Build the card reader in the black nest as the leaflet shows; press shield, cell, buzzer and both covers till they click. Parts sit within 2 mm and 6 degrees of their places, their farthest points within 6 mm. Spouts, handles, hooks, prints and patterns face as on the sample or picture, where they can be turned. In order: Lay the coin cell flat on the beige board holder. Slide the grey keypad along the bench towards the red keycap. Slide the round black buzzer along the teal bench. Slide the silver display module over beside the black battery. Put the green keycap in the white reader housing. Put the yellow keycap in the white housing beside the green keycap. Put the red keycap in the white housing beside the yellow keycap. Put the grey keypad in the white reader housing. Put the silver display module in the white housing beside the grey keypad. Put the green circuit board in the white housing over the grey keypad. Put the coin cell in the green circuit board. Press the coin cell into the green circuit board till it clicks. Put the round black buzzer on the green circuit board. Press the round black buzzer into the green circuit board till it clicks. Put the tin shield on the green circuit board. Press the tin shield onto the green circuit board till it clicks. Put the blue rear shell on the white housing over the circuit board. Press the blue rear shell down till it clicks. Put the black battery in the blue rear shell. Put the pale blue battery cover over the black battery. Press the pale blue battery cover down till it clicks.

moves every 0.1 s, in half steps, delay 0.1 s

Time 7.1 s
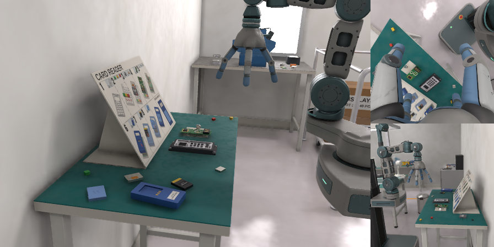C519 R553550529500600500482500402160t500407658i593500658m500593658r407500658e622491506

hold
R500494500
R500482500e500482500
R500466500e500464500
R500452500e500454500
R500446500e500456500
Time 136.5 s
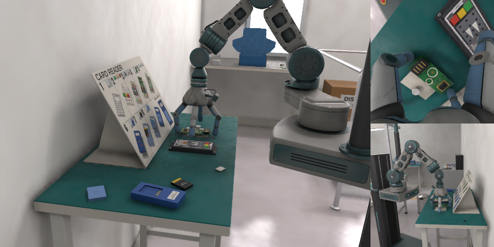C519 R513602536498599490402500517120t500430658i624500638m500569658r376500638e562484535

Rt500504500m500496500
hold
R500498500t500504500
Rt500505500m500496500
Rm500496500
Rt500505500m500496500
Rt500501500m500499500
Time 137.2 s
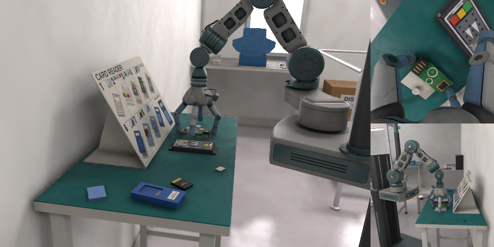C519 R513602536498599490402500517109t500437658i624500638m500565658r376500638e562484535

Rt500502500i498500502m500497500r502500502
Ri497500503m500496500r503500503
Ri496500503r504500503
Ri497500503r503500503
hold
Ri495500504r505500504
R498492499i498500502r502500502
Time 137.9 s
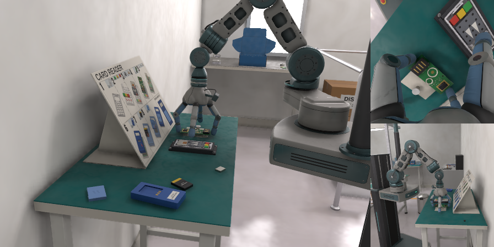C519 R513602536498599490402500517108t500437658i620500642m500564658r380500642e562484535

R498478496
R498466475i499500501r501500501
R497462439i500500499r500500499
R491468406e511486459
R488478387e502492454
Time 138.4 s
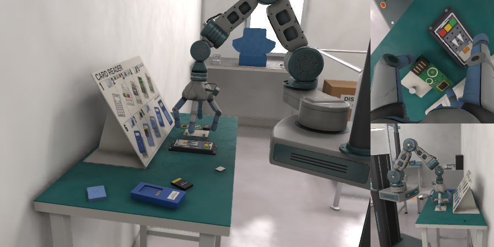C519 R512595528498599490402500517108t500437658i617500644m500564658r383500644e565480532

R488492390i498500502r502500502
R491506406
R494514437
R498520469
R501520490i501500499r499500499
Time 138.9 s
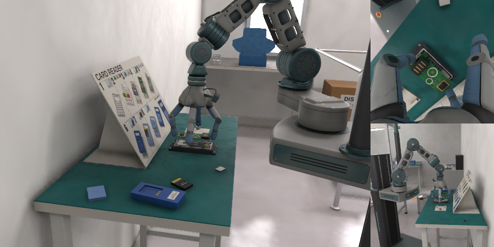C519 R510595504498600490402500517108t500437658i616500645m500564658r384500645e562480521

hold
hold
Ri499500500r501500500
hold
hold
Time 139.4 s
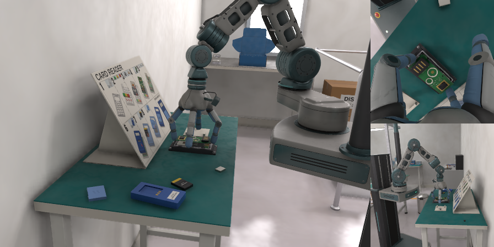C519 R510597504498599490402500517108t500437658i615500645m500564658r385500645e560481521

R500502500
R500504500
R499506502
R499508502
R500510500
R500508500
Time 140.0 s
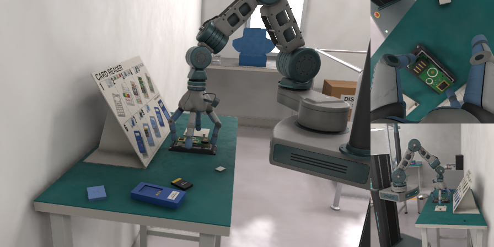C519 R510598504498599490402500517108t500437658i615500645m500564658r385500645e559481521

R500504500
R500502500
R500502500
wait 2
Rt500501500m500498500
Rt500501500m500501500
Rt500498500m500502500
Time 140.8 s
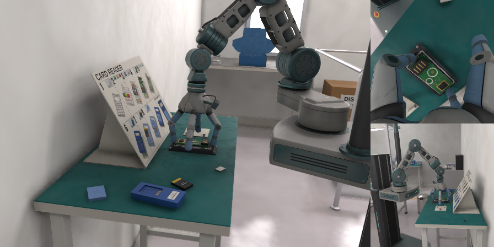C519 R510599504498599490402500517109t500437658i615500645m500564658r385500645e558482520

Rt500495500m500504500
Rm500504500
hold
hold
hold
R500496500
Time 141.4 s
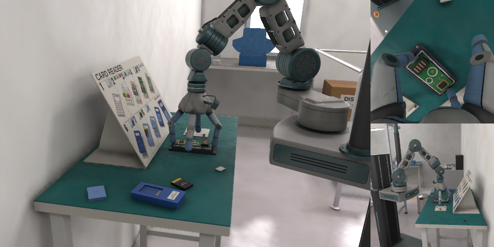C519 R510600504498599490402500517117t500432658i615500645m500568658r385500645e558482520

R500488500
R500482500t500499500i503500498r497500498
R500482500i506500496r494500496
R500486500i506500495r494500495
Ri506500495r494500495
